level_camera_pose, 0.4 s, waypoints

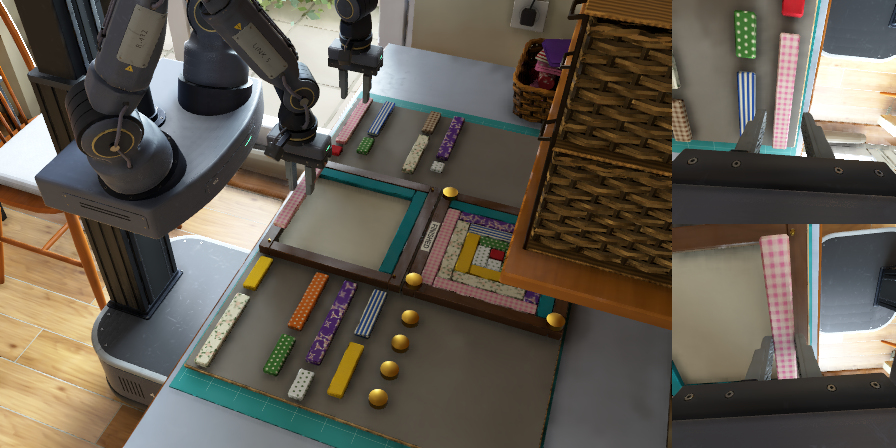R -73 888 1005, 0 100 0, -93 0 37, 24. L 36 889 1312, 0 100 0, -93 0 36, 40. Camera 1716, -1 70 71, 100 1 0
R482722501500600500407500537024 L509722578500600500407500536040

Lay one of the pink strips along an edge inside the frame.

R482723501500600500407500537001 L509724578500600500407500536040
